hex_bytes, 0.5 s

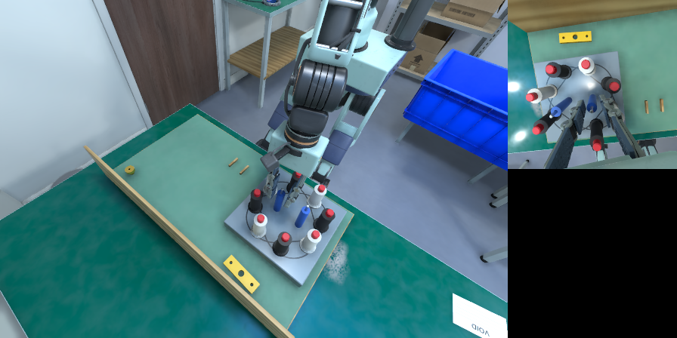R 93 478 281, -6 99 -10, -86 0 52, 33. Base. Camera 589, 5 80 60, 100 -6 0

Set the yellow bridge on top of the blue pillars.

BD47E55EB7DE76A911C20800800800
